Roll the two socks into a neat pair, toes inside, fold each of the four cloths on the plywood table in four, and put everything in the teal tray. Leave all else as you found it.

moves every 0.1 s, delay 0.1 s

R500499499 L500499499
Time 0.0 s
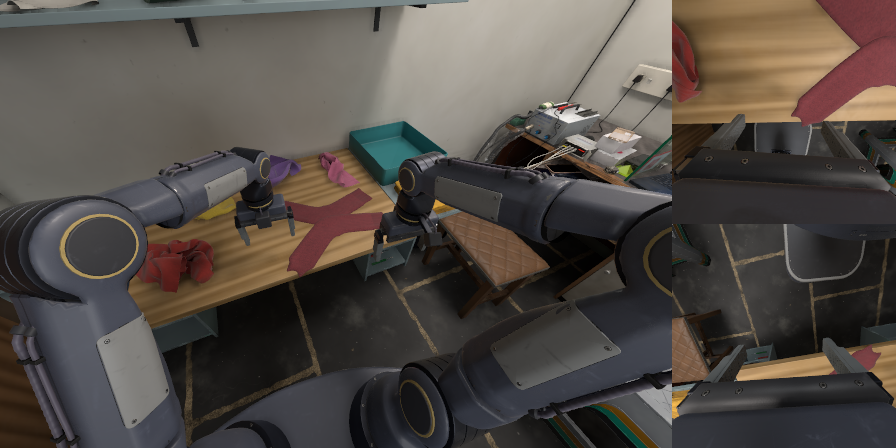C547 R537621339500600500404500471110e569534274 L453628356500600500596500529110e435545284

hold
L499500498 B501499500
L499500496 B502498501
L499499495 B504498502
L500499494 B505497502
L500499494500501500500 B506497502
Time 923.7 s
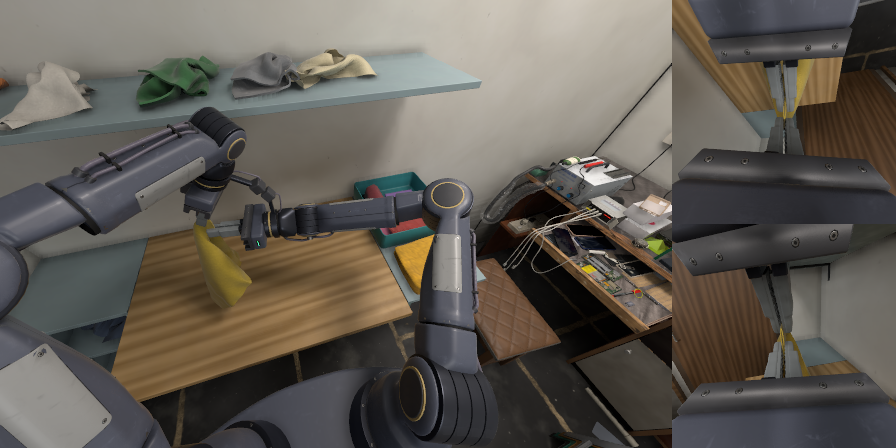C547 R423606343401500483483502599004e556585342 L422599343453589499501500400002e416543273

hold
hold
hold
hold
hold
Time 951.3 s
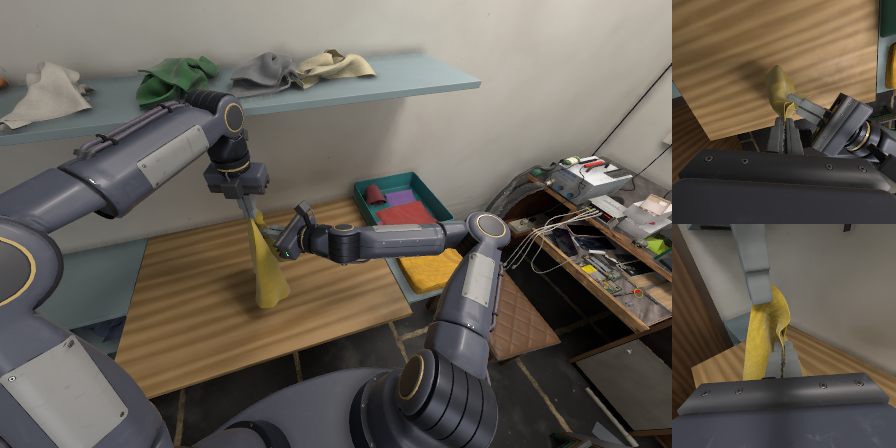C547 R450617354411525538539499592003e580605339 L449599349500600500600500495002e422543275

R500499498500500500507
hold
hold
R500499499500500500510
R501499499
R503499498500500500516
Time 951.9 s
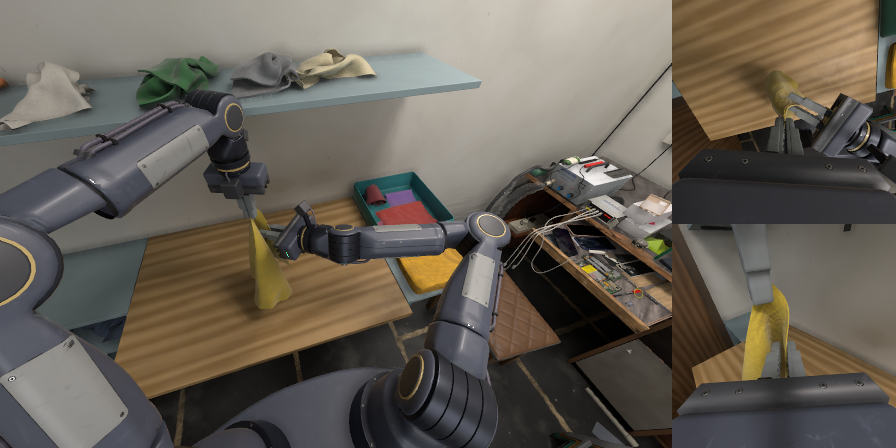C547 R450617353411525538539500592009e580605339 L449599349500600500600500495002e422543275

R509500494
R517500490500500500520
R525500488
R529500487500500500503
R528505489500498501500
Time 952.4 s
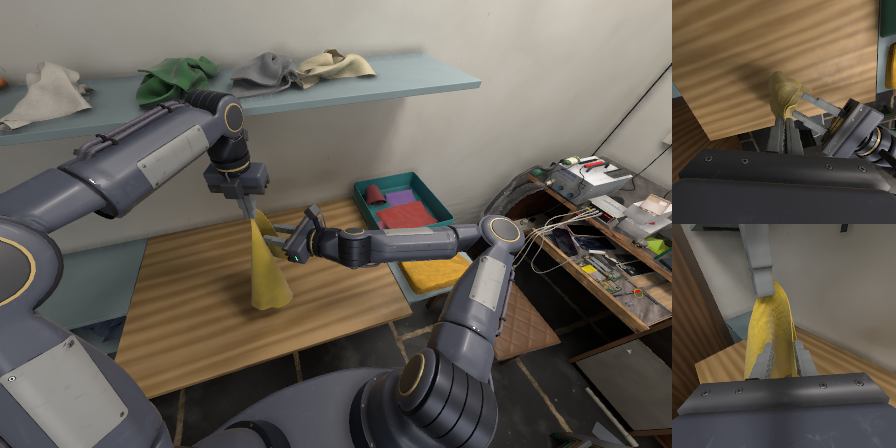C547 R459617350411525538539500592033e591603332 L449599349500600500600500495002e422543275

R523510493501494501503
R519519496501492501500
R518527497501492501500
R517535498500492502500
R515540499500492502500
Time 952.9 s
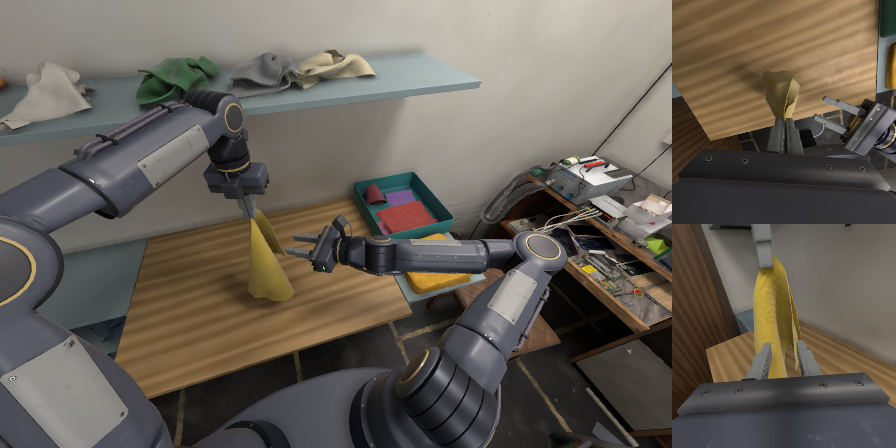C547 R470625347407523529530499595036e602605323 L449599349500600500600500495002e422543275

R510529499500495501500
R504512499500498500503
hold
hold
hold
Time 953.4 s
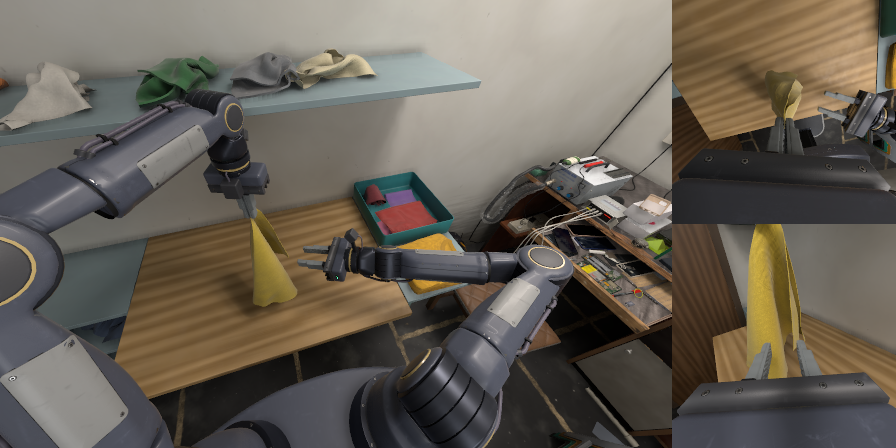C547 R474637348405521522523500597036e605610319 L449599349500600500600500495002e422543275

hold
hold
hold
hold
hold
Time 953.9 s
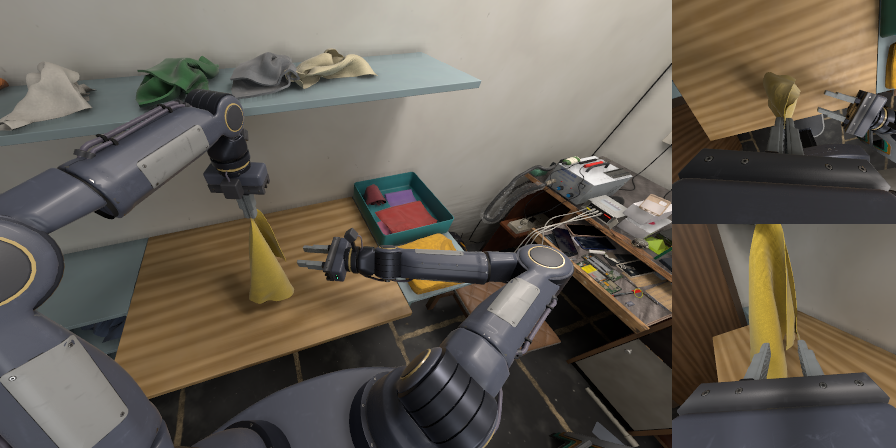C547 R474637348405521522523500597039e605610319 L449599349500600500600500495002e422543275

hold
hold
hold
hold
hold
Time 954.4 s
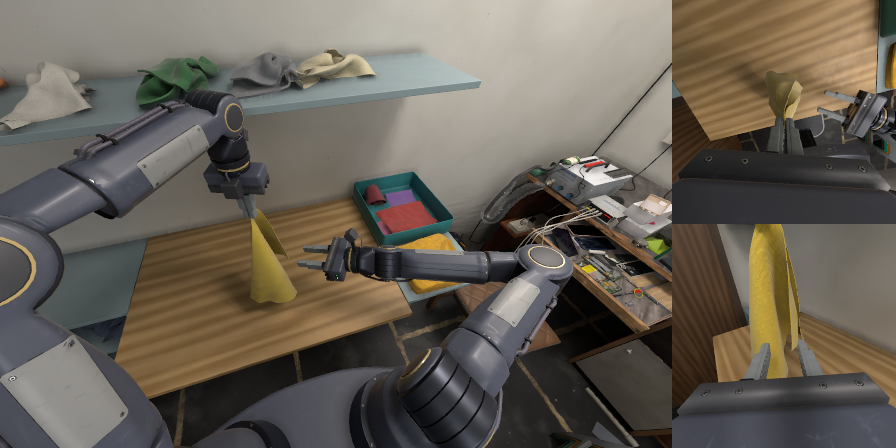C547 R474637348405521522523500597039e605610319 L449599349500600500600500495002e422543275

hold
hold
hold
hold
hold
